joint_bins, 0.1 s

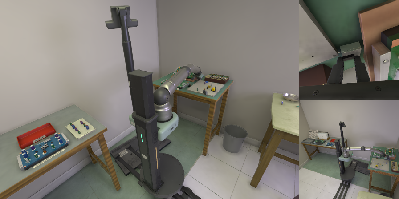R joints -4 74 7 35 -2 23 15, 927 105 18, 73 14 -67, 7 96 28, 21. Torso joints 465. Base. Camera -602 -510 607, 63 61 -47, 66 -75 -8

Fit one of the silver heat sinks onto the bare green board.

128 127 128 128 128 129 128 0 128 128 128 128
